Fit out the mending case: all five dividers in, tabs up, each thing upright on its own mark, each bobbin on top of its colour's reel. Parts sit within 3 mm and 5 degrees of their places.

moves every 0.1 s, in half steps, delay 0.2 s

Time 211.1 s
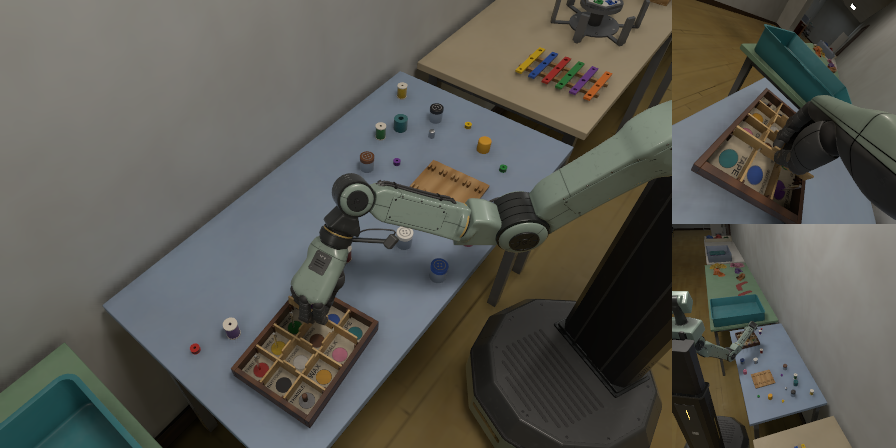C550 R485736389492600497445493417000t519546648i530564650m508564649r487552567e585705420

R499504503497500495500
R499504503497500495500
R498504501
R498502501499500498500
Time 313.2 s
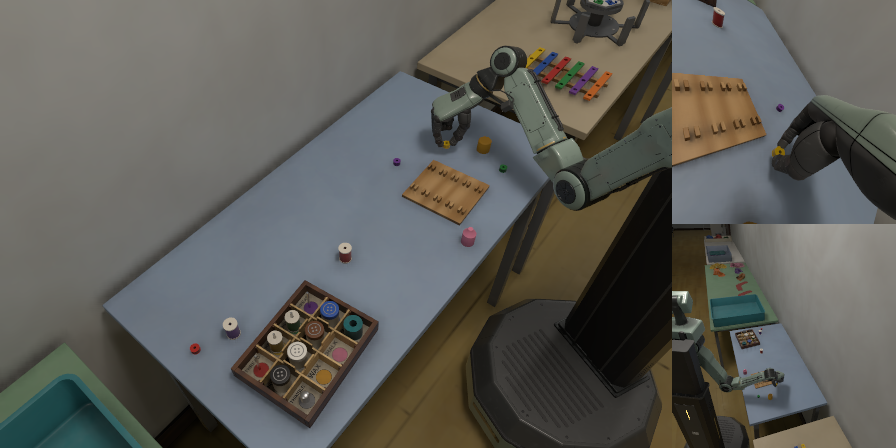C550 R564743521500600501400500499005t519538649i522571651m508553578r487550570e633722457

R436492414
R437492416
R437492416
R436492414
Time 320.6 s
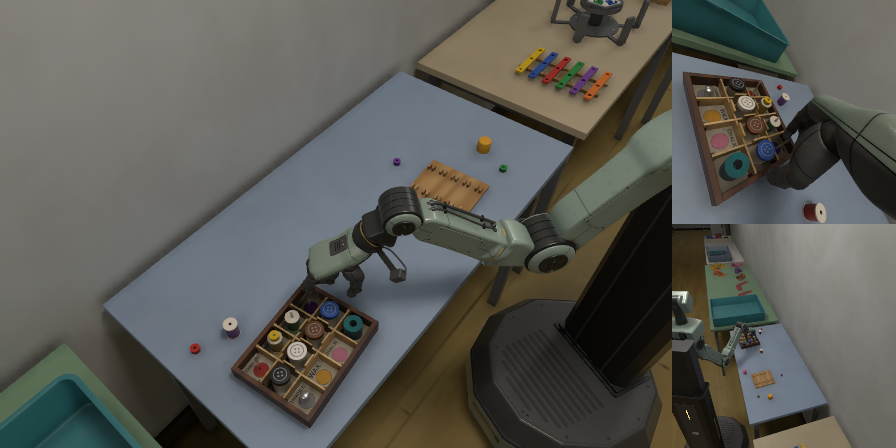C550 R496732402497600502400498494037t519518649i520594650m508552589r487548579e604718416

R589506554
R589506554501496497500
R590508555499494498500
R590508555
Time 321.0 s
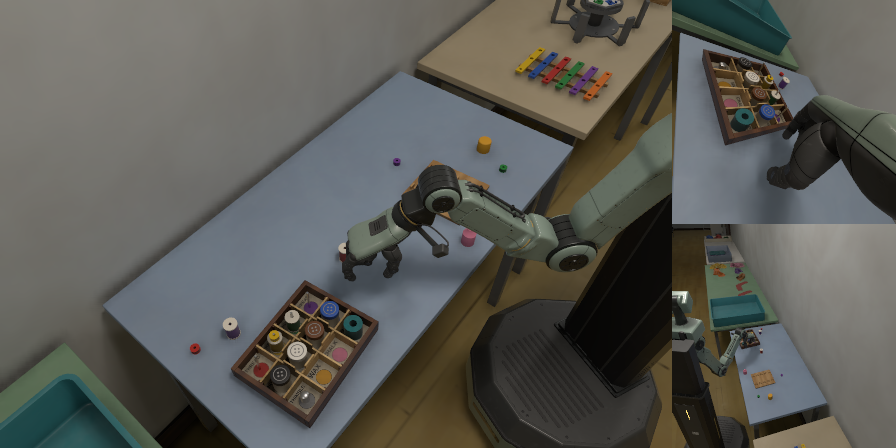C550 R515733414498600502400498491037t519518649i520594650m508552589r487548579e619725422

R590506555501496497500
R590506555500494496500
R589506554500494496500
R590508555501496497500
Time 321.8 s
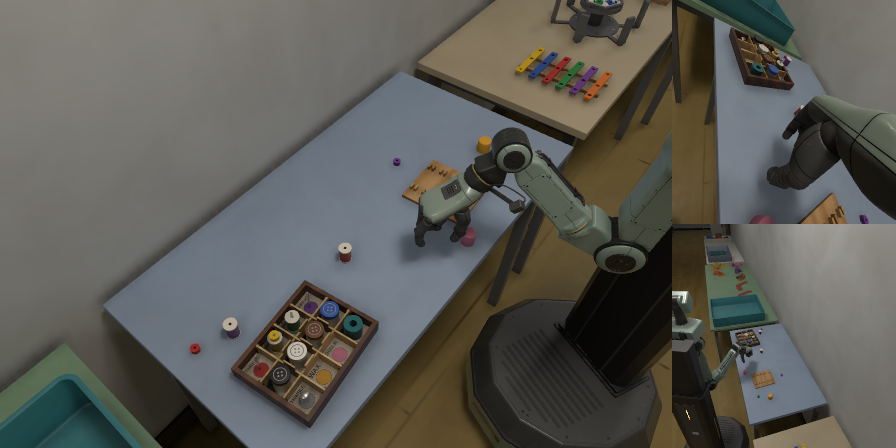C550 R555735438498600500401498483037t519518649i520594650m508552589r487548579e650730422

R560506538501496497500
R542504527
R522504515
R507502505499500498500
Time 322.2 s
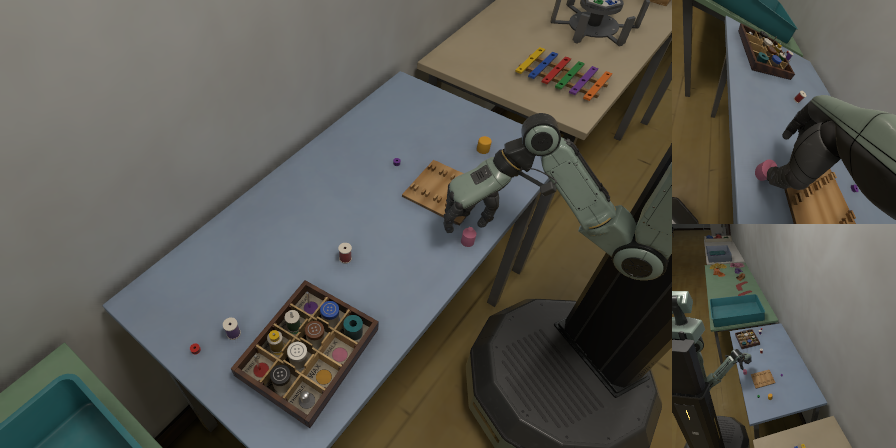C550 R571736447499600500402499480037t519518649i520594650m508552589r487548579e657730418

hold
hold
hold
hold
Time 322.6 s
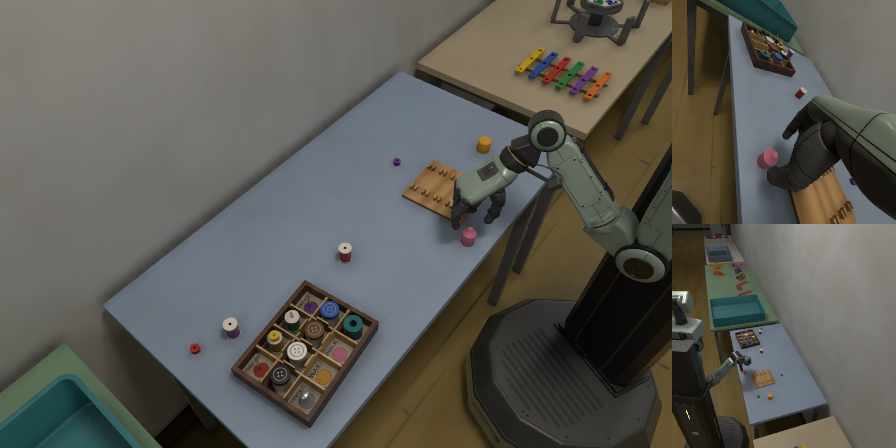C550 R572736448499600500402499480037t519518649i520594650m508552589r487548579e657730418

hold
R500516500t500503500i500496500
R501530502501500497500t500505500i500495500
R503536501i500495500
R500534500t500504500i500495500
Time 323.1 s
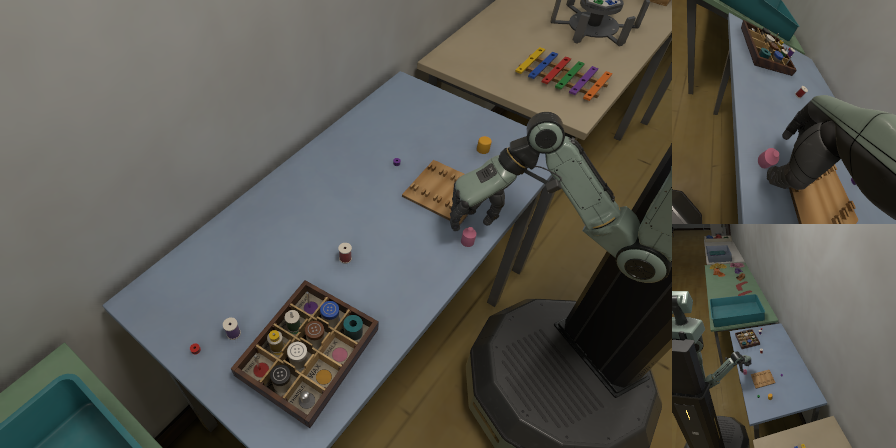C550 R572740448500600500402500480033t520520649i520592650m508552589r487548579e658730417

R500526500t500504500i500495500
R500516500t500504500i500495500
R500508500t500504500i500494500
Rt500504500i500494500
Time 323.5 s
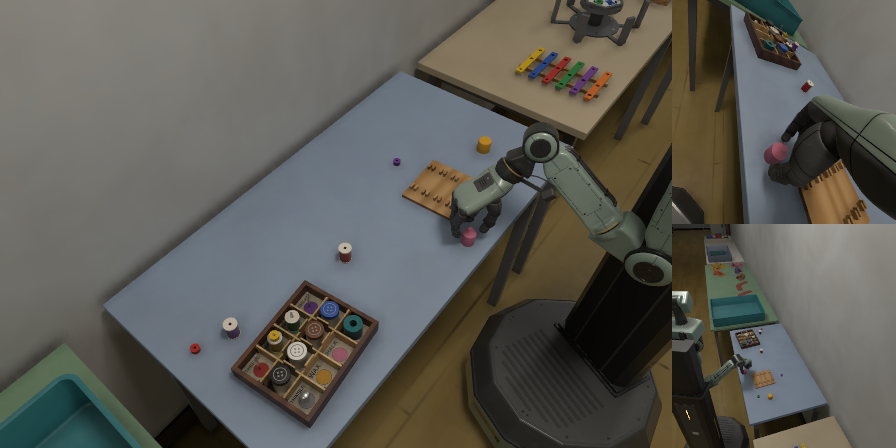C550 R572745448501600500402501480025t519525649i520586650m508552589r487548579e661730415

Rt500504500i501494500
Rt500505500i501494500
Rt500505500i501494500
Rt500505500i500494500
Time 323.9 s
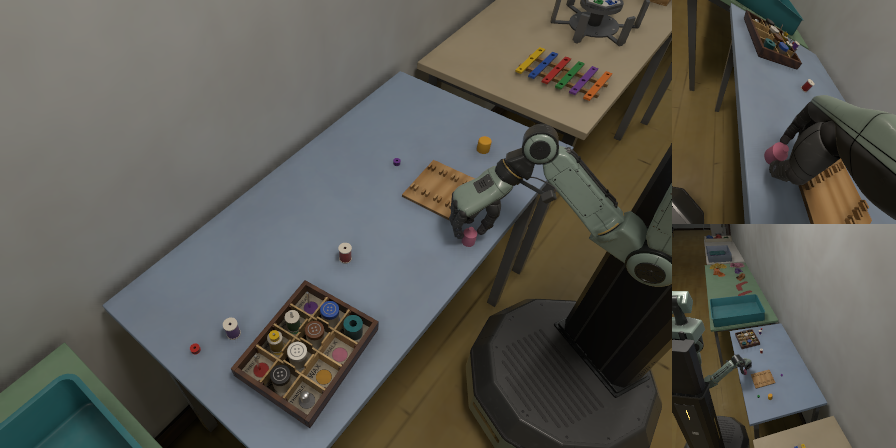C550 R572746448501600500402501480017t520529649i521579650m508552589r487548579e661730415

R499496498t500503499i500496499
R494482494t501507498i501493497m500500497r500501498
R485468485t501511497i502490496m500499496r500500496
R464462468
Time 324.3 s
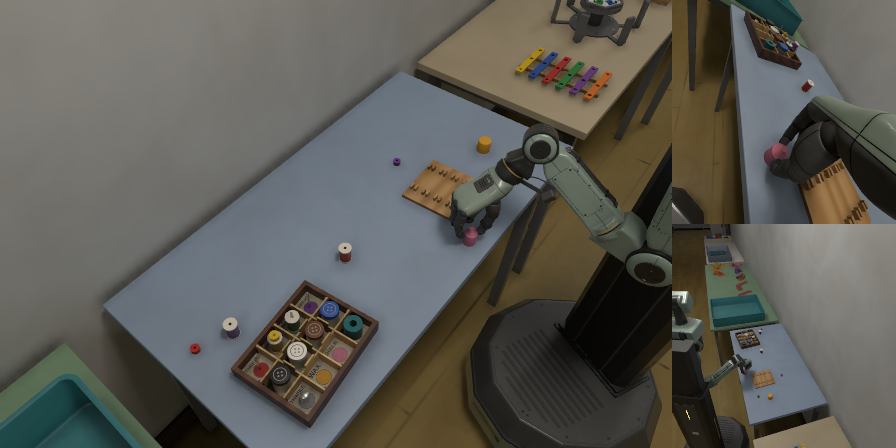C550 R571743447500600500402501480015t520530649i521577650m508552588r487549578e660730416

R441466448i501490498m500500496r500500497
R428476437m500500496r500500497
R423484431m500500496r500500497
R421490427m500500496r500501497
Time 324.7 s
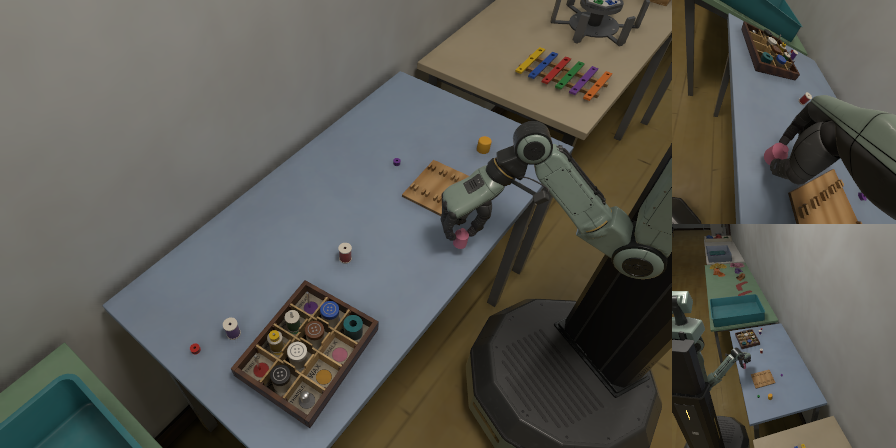C550 R558737436501600501402501480014t520531648i521577650m508552583r487549574e652730421

R422492429m500500496r500501497
R422494429
R422494429m500501497r500501497
R422494429
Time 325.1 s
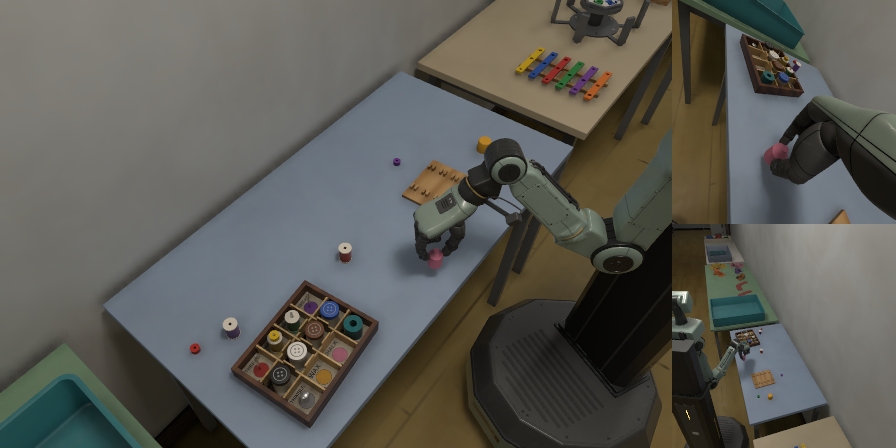C550 R543735422501600501402501480014t520531648i521577650m508552579r487550571e639729423

R422494429
R420494430m500501498r500501498
R420492430
R420492430
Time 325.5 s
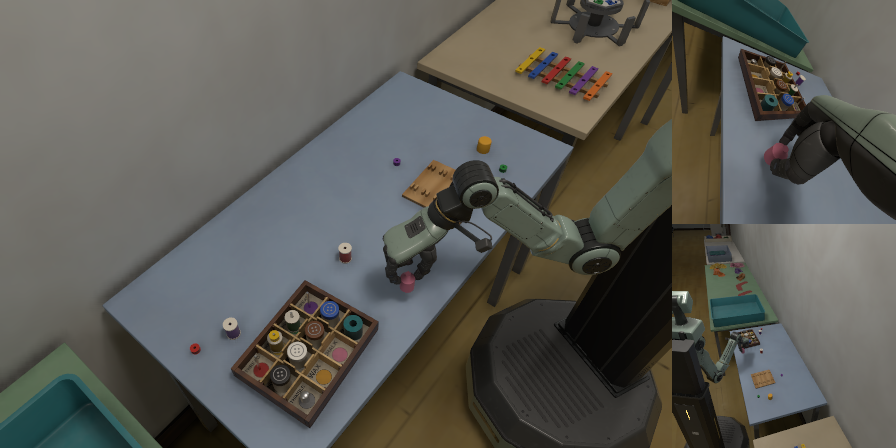C550 R526734406501600501402501480015t520531648i521577650m508553577r487551568e623726420

R420494430
R421494432
R423494431
R427496435
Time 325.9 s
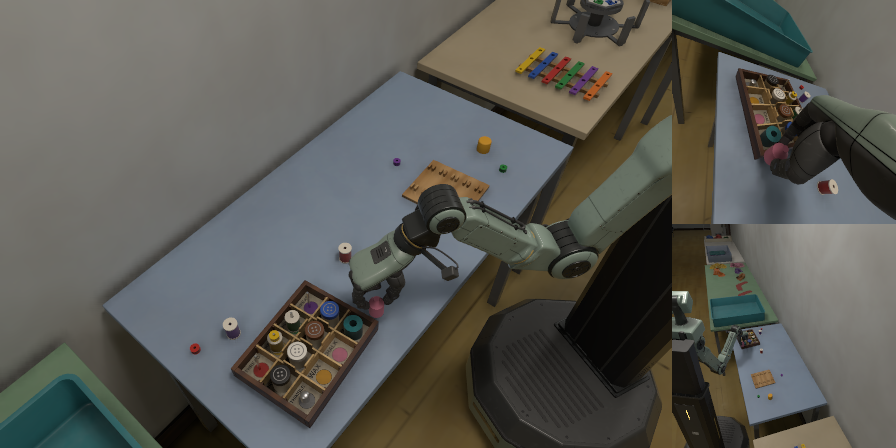C550 R508732390501600500402502480015t520531648i521577650m508554575r487551567e608720413

R434500443
R450506459
R468512475
R485510490
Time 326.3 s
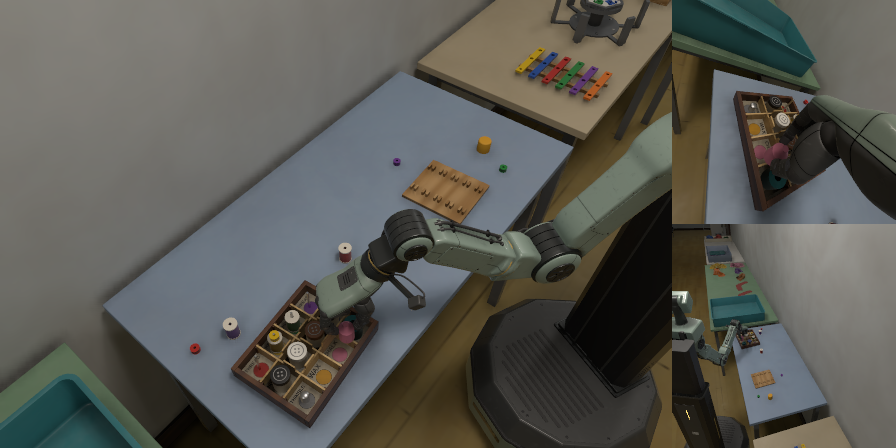C550 R495732377501600501402502480015t520531648i521577650m508554575r487551567e597713407

hold
hold
hold
R500500500
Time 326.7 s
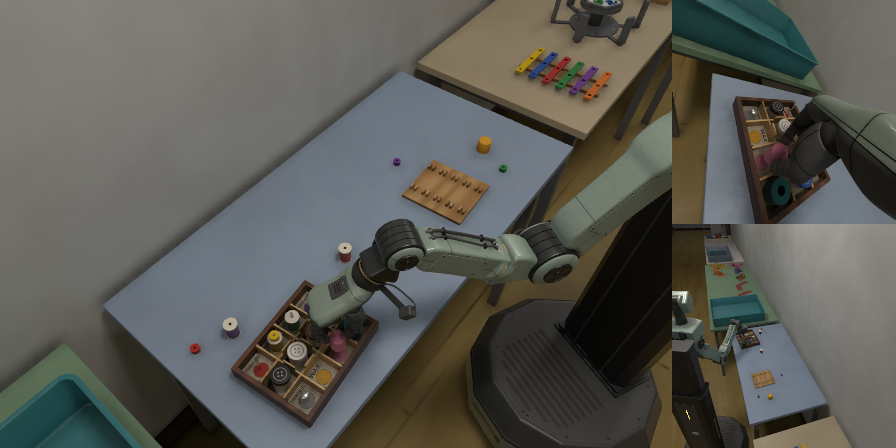C550 R493733375501600500402501480015t520531648i521577650m508554575r487551567e596712406

R498510501
R499524503499502503500
R499536503497502504500
R501542502
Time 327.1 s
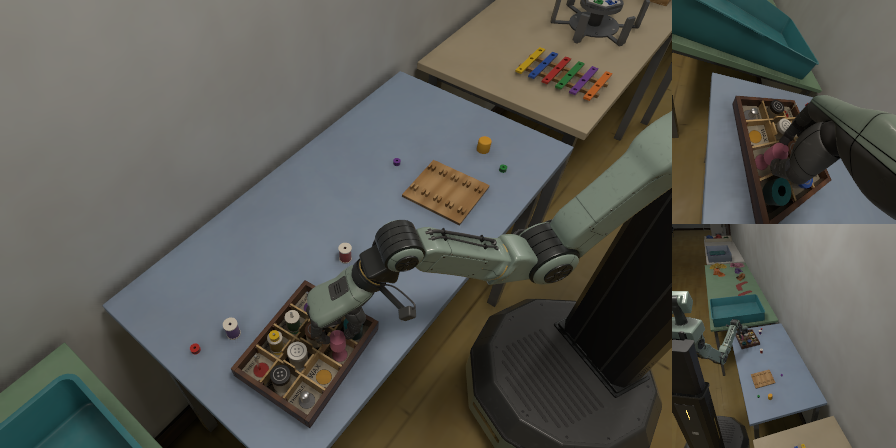C550 R492736376500600500402500481015t520531648i521577650m508554575r487551567e597713407

R500534500
R500522500
R500510500
R500506500
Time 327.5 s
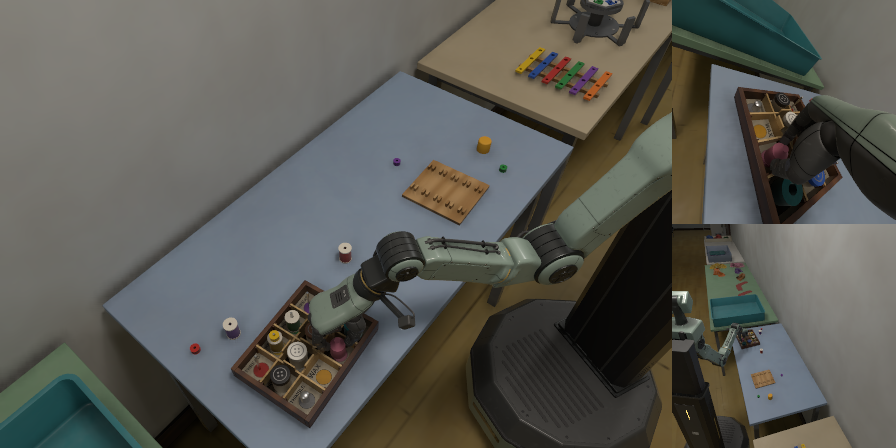C550 R492743376499600499402499481015t520531648i521577650m508554575r487551567e600715407

hold
hold
hold
Rt500505499i501495499
Rt500501500i500499500
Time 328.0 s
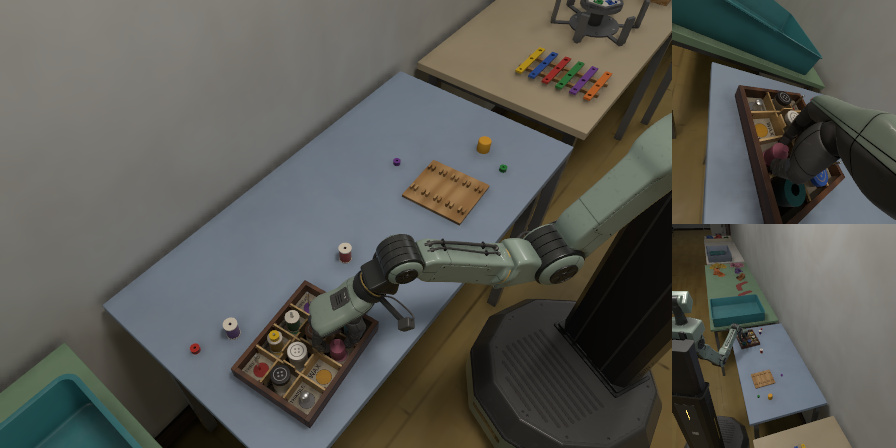C550 R492744376499600499402499481015t520531648i521577650m508554575r487551567e600715407

Rt500499500i500501500
Rt500499500
Rt500498500i500500499
Rt500498500i500501500
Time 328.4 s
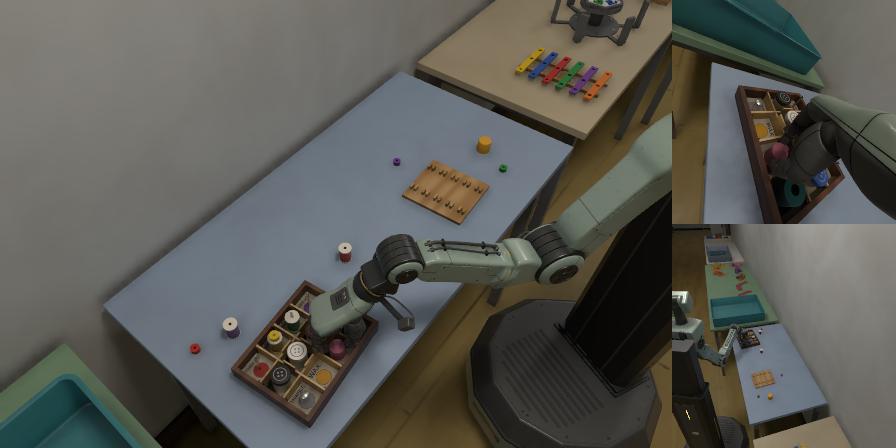C550 R492744376499600499402499481017t520531648i520579651m508554575r487551567e600715407

R501490502t500494500i499505500m500500501r500500501
R501478502t500489500i499511500m500499506r500498506
R502466503t500487500i499515499m500498509
R509458511t500492500i499515499m500498509r500499506
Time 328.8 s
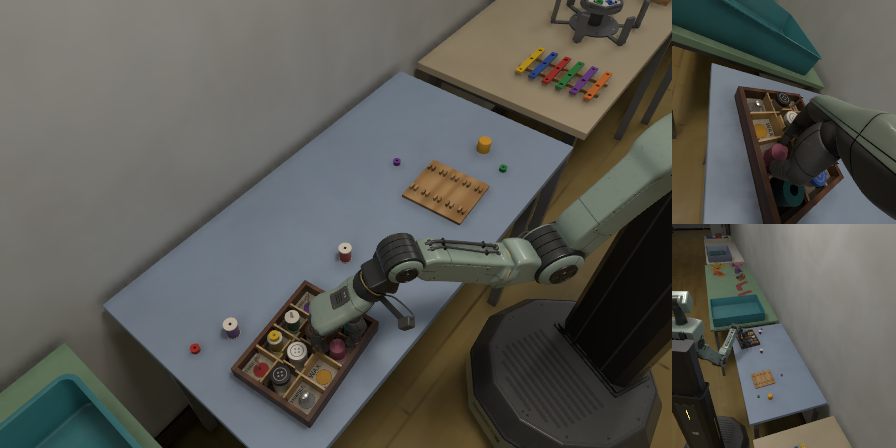C550 R492741376499600499402499481024t520525648i520583650m508553577r487551569e600715407

R524464535502504499500t500498500i500507499m499500507r500499507
R540474560501508497500i500499500m499501505r500499506
R553488576499508498500t499502500
R558498584500508500500t500501500m500500502r500500502
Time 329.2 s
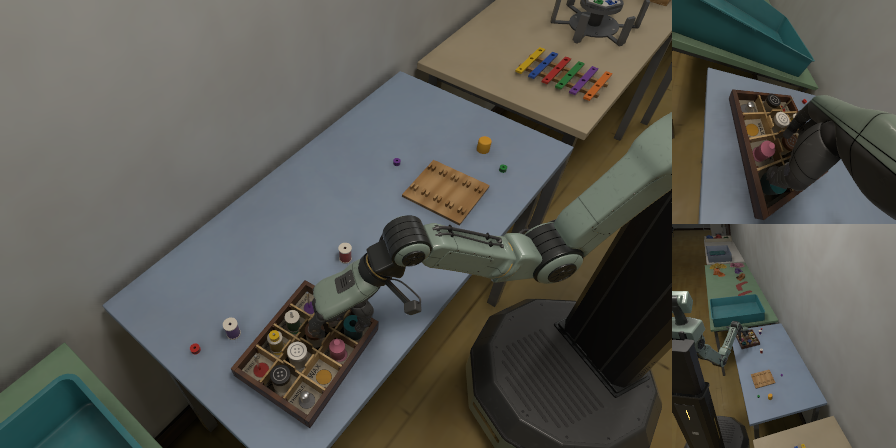C550 R497734383499600500401499484037t520518648i519596649m508552587r487548578e602716410

R559506586500510500500t500501500
R559506586501510497500
R559506586501510497500
R559506586501510497500
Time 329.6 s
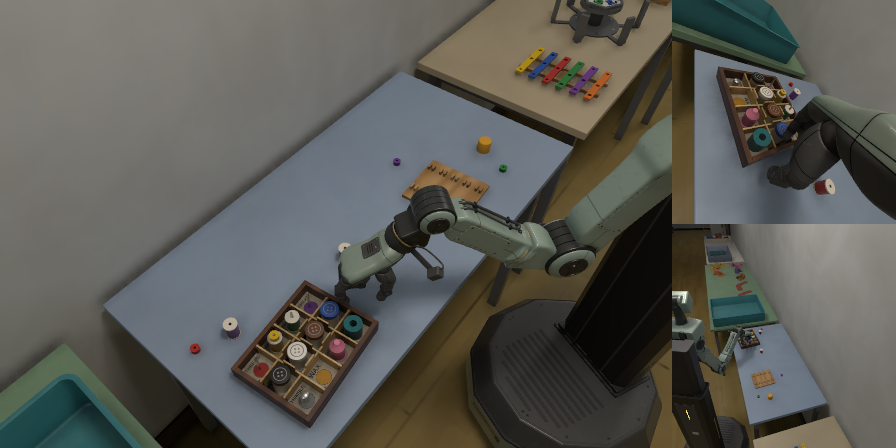C550 R510734402499600499400499491034t520519648i519593650m508552589r487548580e613723417

R559506586501510497500
R557504587502510499500
R559506586502508499500
R559506586501508497500
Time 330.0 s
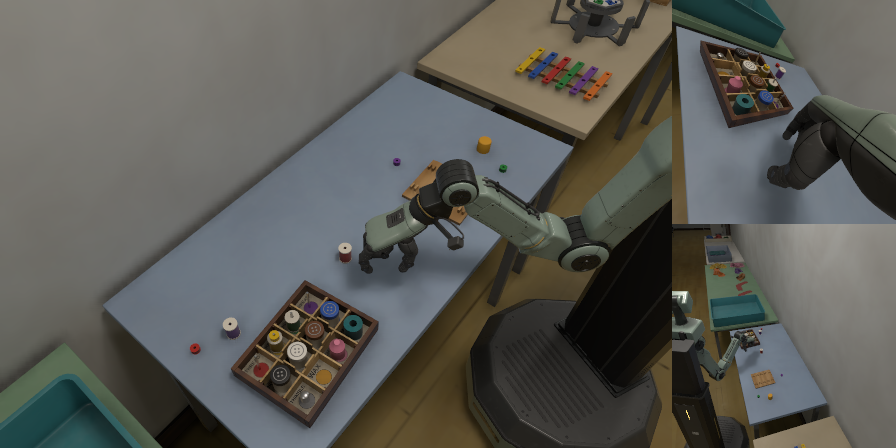C550 R524735423499600499400499499034t520519648i519593650m508552589r487548580e624727423

R559504586501510497500
R559504586502510499500
R559506586502510499500
R559506586501510497500
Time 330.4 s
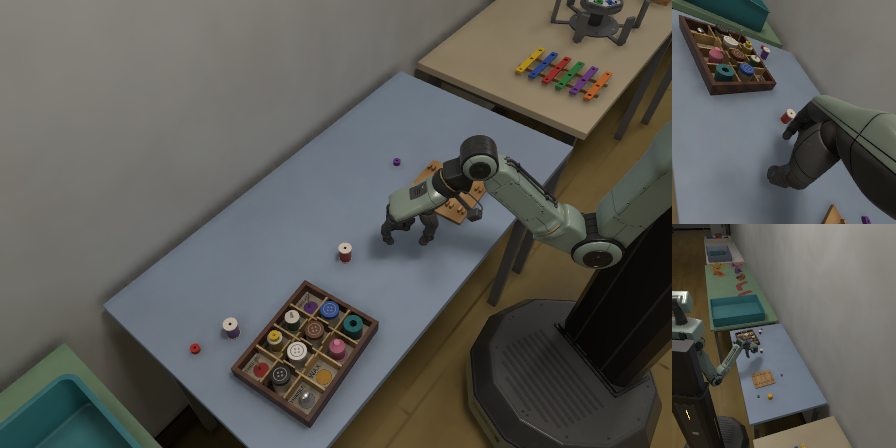C550 R536736440499600499400499505034t520519648i519593650m508552589r487548580e635729426

R556504585501510497500
R556506585502510499500
R557504587502510499500
R559504586501510497500
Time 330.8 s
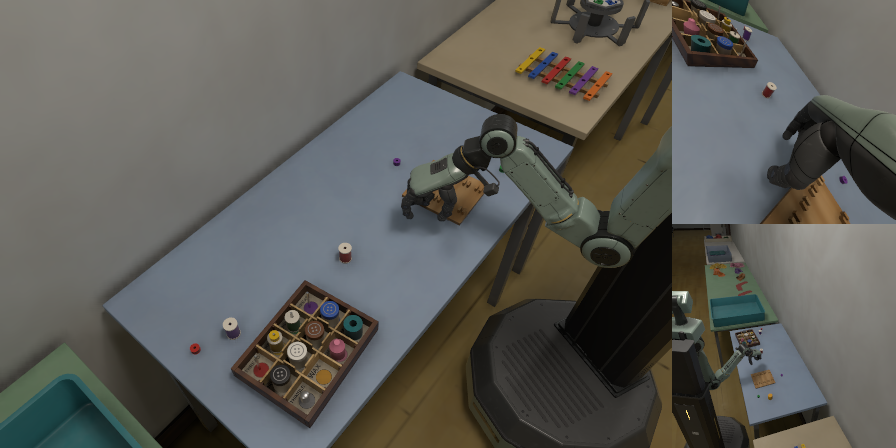C550 R549737459499600499401499513034t520519648i519593650m508552589r487548580e641730427

R559504586501510497500
R557506587502510499500
R557506587502510499500
R558504584502510499500
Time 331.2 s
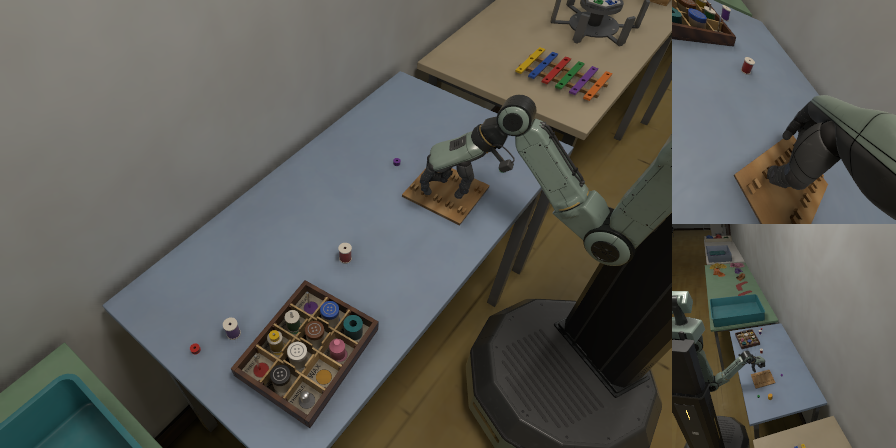C550 R562738478499600499402499520034t520519648i519593650m508552589r487548580e644730429

R558504584501508497500
R559504586501508497500
R557504587502510499500
R557504587502510499500
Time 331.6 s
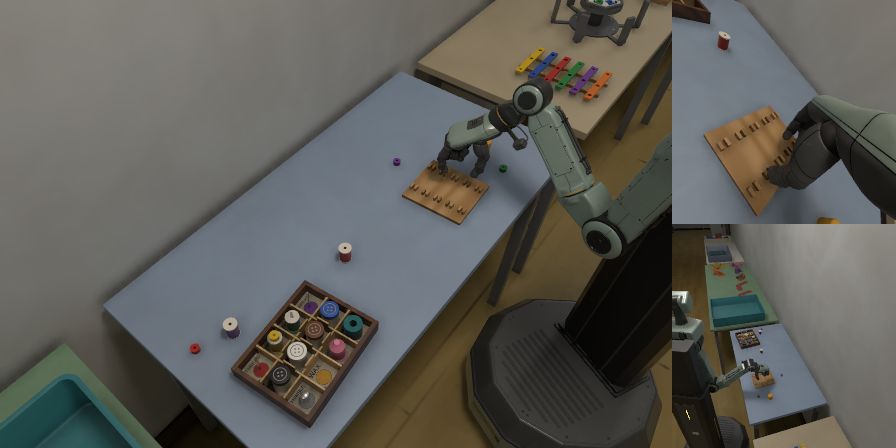C550 R576739500499600499404500527034t520519648i519593650m508552589r487548580e644729434

R558504584502510499500
R558504584502510499500
R553502578501510497500
R548502570501508497500
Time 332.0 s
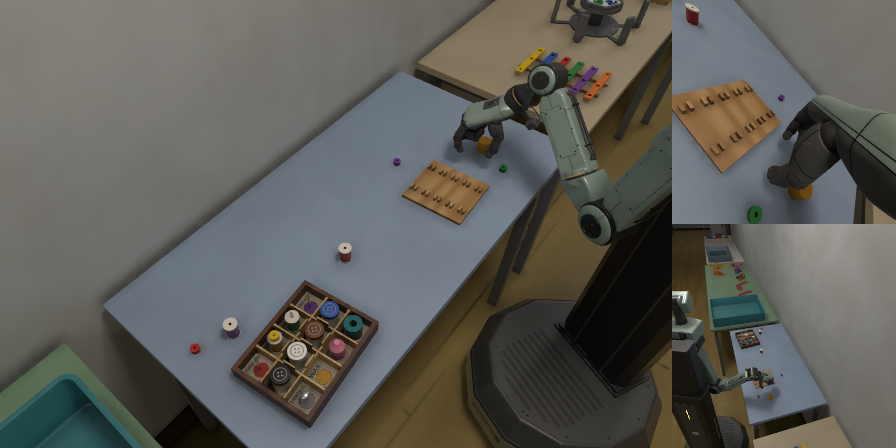C550 R587740516499600499406499533034t520519648i519593650m508552589r487548580e644728443

R536502553502506499500
R525502537502504499500
R512500518
hold
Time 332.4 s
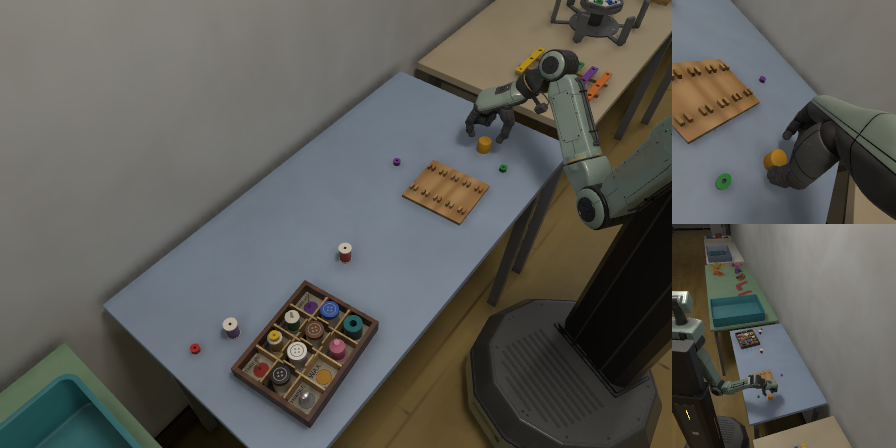C550 R596740529500600499407500538034t520519648i519593650m508552589r487548580e645726450

hold
hold
hold
R498514501t500501500i500499500
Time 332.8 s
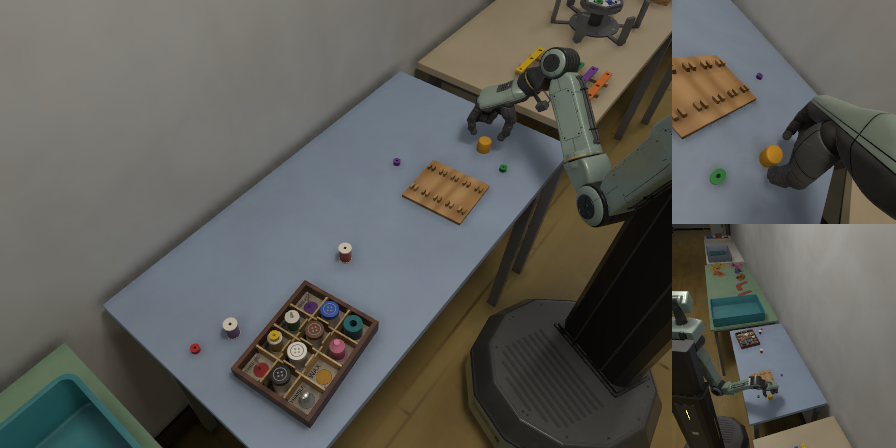C550 R596740529500600500407500538034t520519648i519593650m508552589r487548580e645726451

R497528499t500504500i500496500
R499526498
R500516500t500504500i500496500
R500508500t500503500i500496500
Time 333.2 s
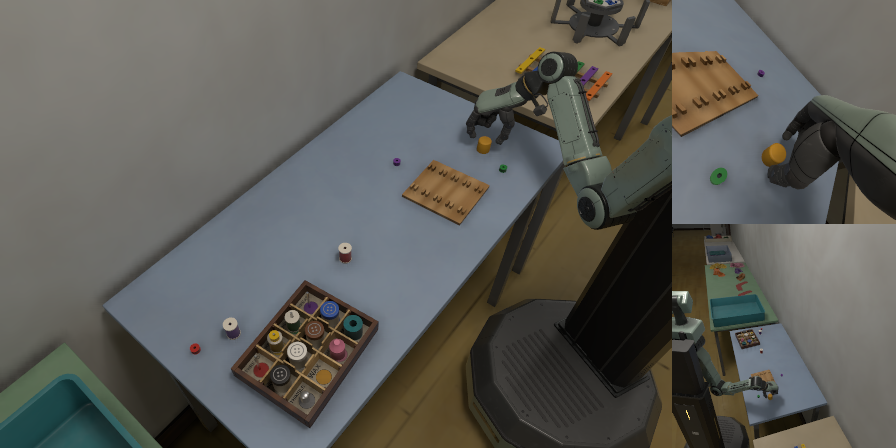C550 R596744529500600500407500538030t520522648i519590650m508552589r487548580e645726449

Rt500503500i500496500
Rt500503500i500496500
Rt500503500i500496500
Rt500504500i500496500
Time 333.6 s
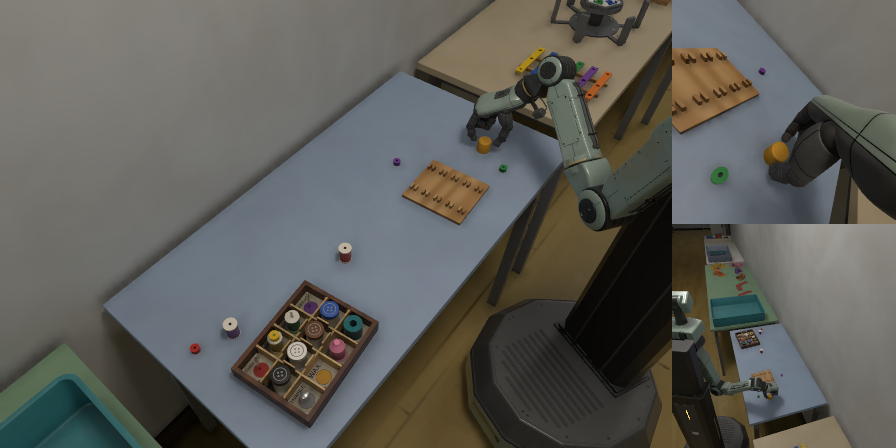C550 R596745529500600500407500538025t520526648i520587650m508552589r487548580e645727448

Ri500496500
Rt499504500i500496500
Rt499504500i500496500
Rt500504500i501496500
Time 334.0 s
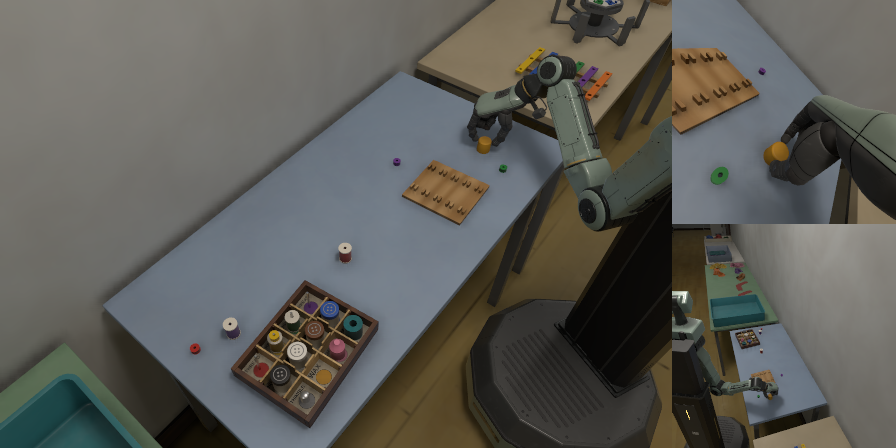C550 R596745529500600500407500538019t520529649i520582650m508552589r487548580e645727448

Rt500501500i500499500
Rt501504499i501495499m500500498r500500498
Rt501508498i501491498m500500496r500500496
Rt501509498
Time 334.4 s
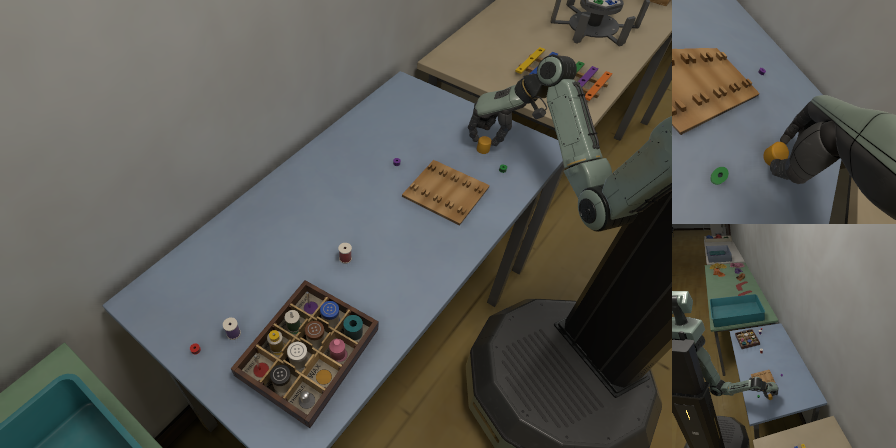C550 R596745529500600500407500538017t519531649i520582650m508552589r487548579e645727448

Rt501510498i501490498m500500496r500500496
R498490497m500500496r500500497
R493474488m500500496r500500497
R479464470500498500500m500500496r500501497
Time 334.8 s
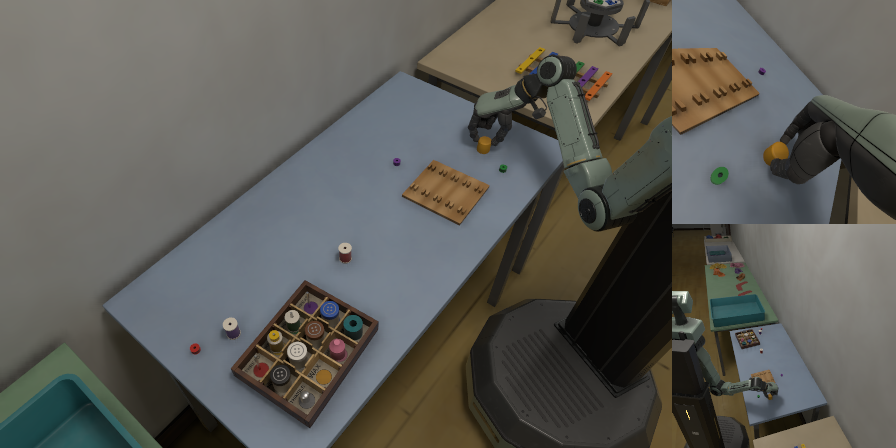C550 R595744529500600500408500538016t520531648i520580650m508552583r487549574e645727448

R464464447500494500500
R450472427500492500500m500500496r500501497
R443482417500492500500
R443490413498492501500m500501497r500501497
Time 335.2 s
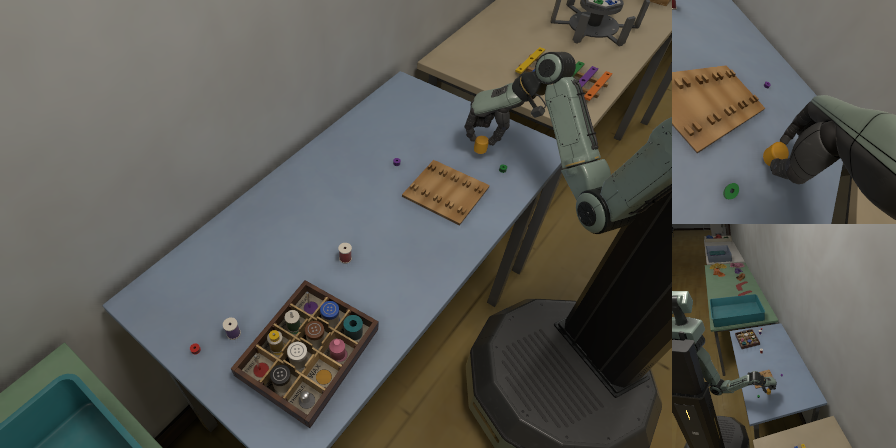C550 R587737516500600501406500534016t520531649i520580650m508552578r487550570e644727445

R443494413498492501500
R441496414498492501500
R440494412498492501500m500501499r500501499
R440494412498490501500
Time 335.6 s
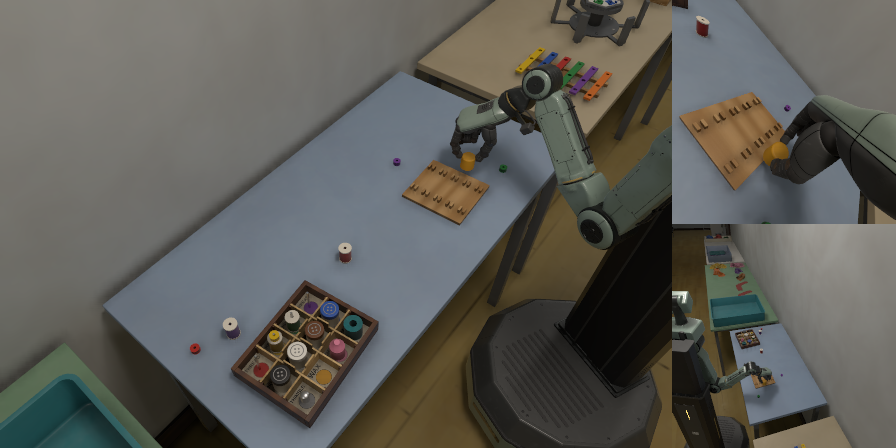C550 R575736499501600500404500529016t520531649i520580650m508553576r487551568e643729436

R440496412498490501500
R441496414499492503500
R441494414499492503500
R443494413498492501500
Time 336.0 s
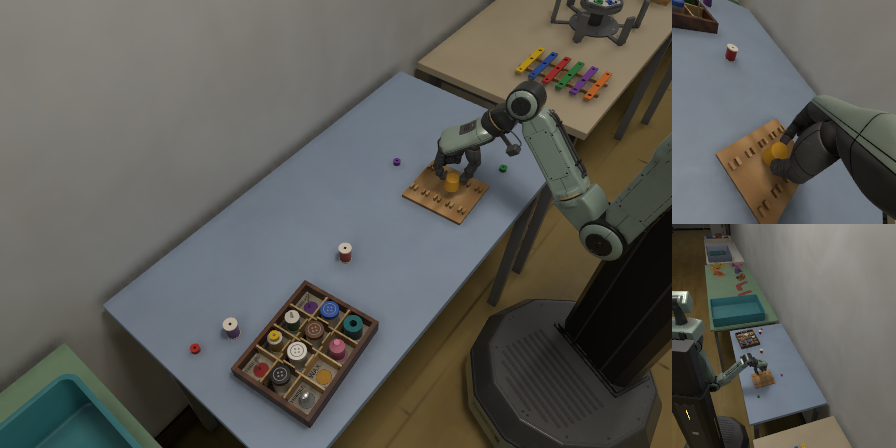C550 R562735479501600500403500523017t520531649i520580650m508554576r487551567e642730431

R443496413498490501500
R440496412498490501500
R441494414498492501500
R441494414499492503500
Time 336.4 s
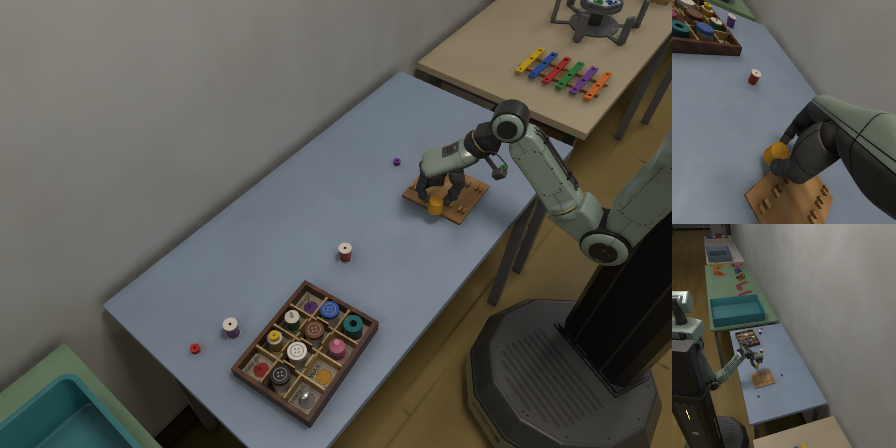C550 R550734460501600500401501516017t520532649i520580650m508554576r487551567e639729428

R440494412499492503500
R441494414498492501500
R441494414498490501500
R441496414498490501500
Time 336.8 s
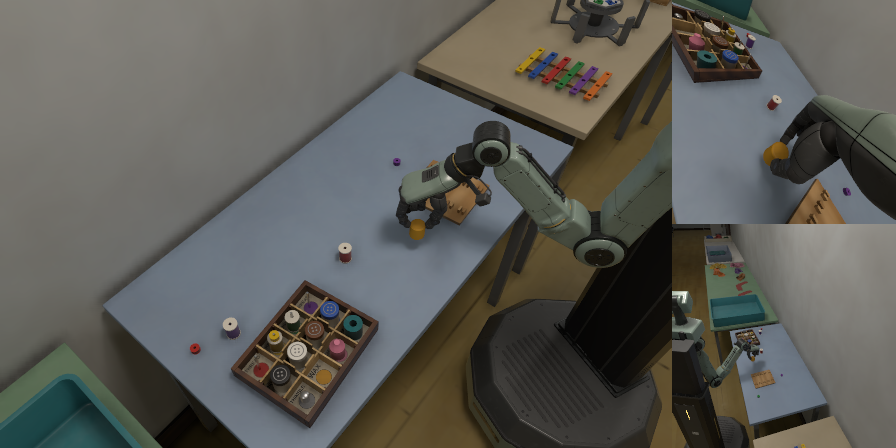C550 R537732440500600500401500510017t520532649i520580650m508554576r487551567e632728426

R441494414498492501500
R441494414500492500500
R440494412501492502500
R441494414499492503500
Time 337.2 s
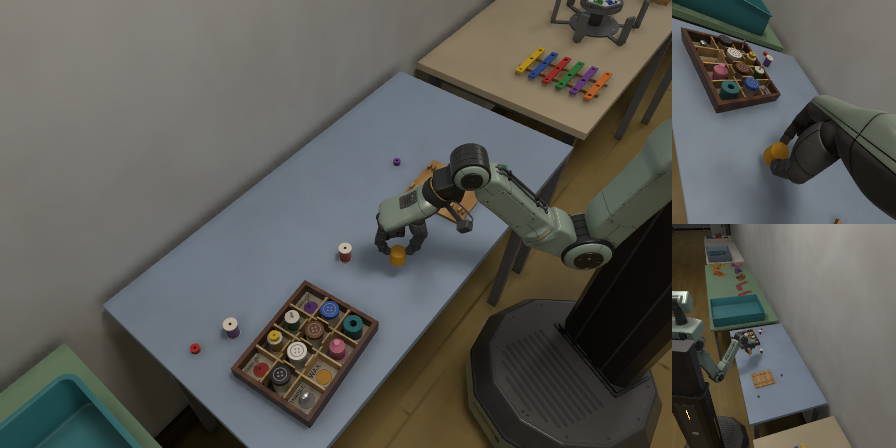C550 R522731419501600501400501503017t520532649i520580650m508554576r487551567e622726422

R441494414498490501500
R441494414498490501500
R439494415498492501500
R441494414498492501500
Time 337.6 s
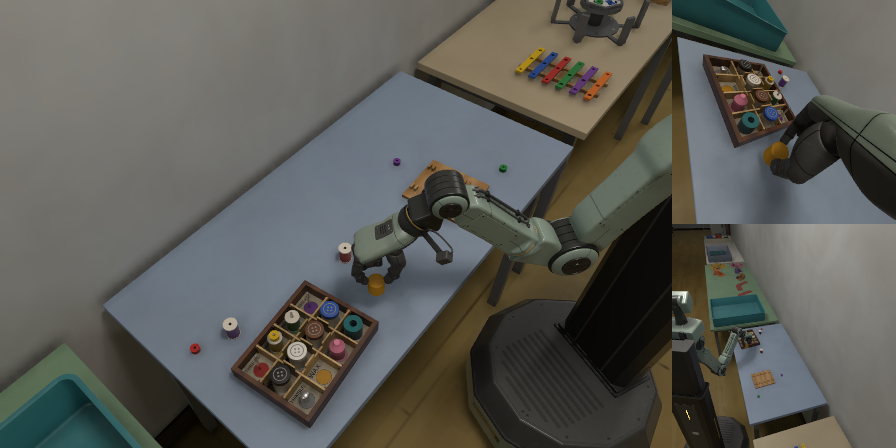C550 R510730402501600501400501497017t520532649i520580650m508554576r487551567e610721416

R441494414499492503500
R441494414499492503500
R439494415498492501500
R442498420498492501500
